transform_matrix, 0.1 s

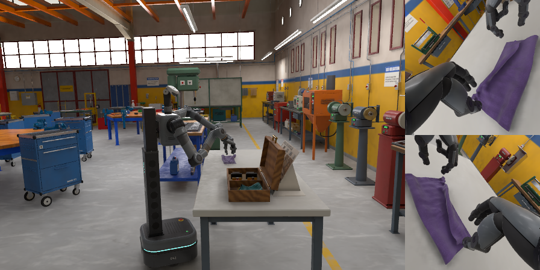R 553 -100 891, 3 0 -100, 98 21 3, 41, tips 17 18 123, 26 75 125, 6 75 125, -13 40 67. L 628 108 890, 6 -1 -100, -64 77 -4, 34, tips 17 -22 123, 26 -72 125, 6 -72 124, -13 -40 67. Base. Camera -395 -2453 1429, 28 95 -15, 96 -29 -3
right matrix: -0.206 0.978 0.029 0.553 0.979 0.206 0.005 -0.100 -0.001 0.029 -1.000 0.891; gripper: 0.041; thumb: 0.017 0.018 0.123; index: 0.026 0.075 0.125; middle: 0.006 0.075 0.125; ring: -0.013 0.040 0.067
left matrix: -0.769 -0.637 0.060 0.628 -0.638 0.770 -0.005 0.108 -0.043 -0.043 -0.998 0.890; gripper: 0.034; thumb: 0.017 -0.022 0.123; index: 0.026 -0.072 0.125; middle: 0.006 -0.072 0.124; ring: -0.013 -0.040 0.067
base: 0.000 0.000 0.000

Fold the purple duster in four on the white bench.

right matrix: -0.348 0.937 0.028 0.559 0.937 0.348 0.009 -0.102 -0.001 0.029 -1.000 0.890; index: 0.026 0.076 0.125
left matrix: -0.854 -0.516 0.066 0.609 -0.517 0.856 -0.010 0.101 -0.052 -0.043 -0.998 0.889; index: 0.026 -0.073 0.125; middle: 0.006 -0.073 0.124
